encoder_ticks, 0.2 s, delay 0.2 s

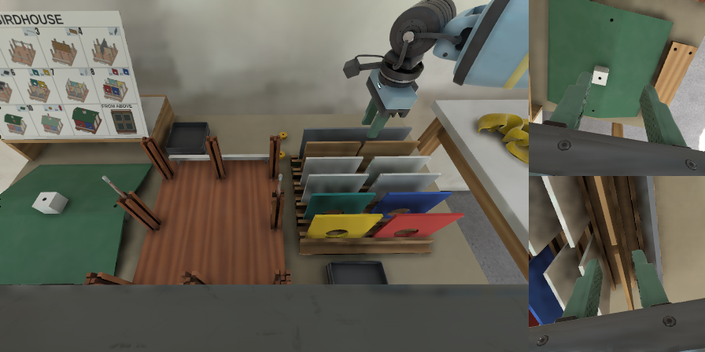R joints 129 39 -109 86 -79 80 -46, 570 -249 949, 0 -1 -100, 100 2 0, 32. L joints 146 72 -98 107 -74 108 -52, 424 410 1103, -1 1 -100, -100 -2 1, 50. Torso joints 418. Base. Head 0 56. Camera 180 0 1313, 57 0 -82, 0 -100 0
3512,2492,808,3029,1144,2962,1520,32,3712,2869,928,3269,1200,3273,1454,50,418,0,0,2048,2047,2680

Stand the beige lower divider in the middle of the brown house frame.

3499,2493,805,3032,1134,2949,1523,32,3712,2868,928,3268,1200,3273,1454,50,418,0,0,2048,2047,2680
